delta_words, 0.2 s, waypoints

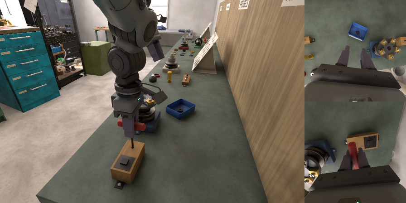R -58 306 365, -1 100 0, -26 0 -97, 21. L 32 187 739, 42 87 -28, -56 0 -83, 36. Base. Camera 424, 1 50 87, 100 -1 0

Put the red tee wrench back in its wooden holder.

R down 21 cw 1 close 21 L down 1 near 1 cw 1 B500500500
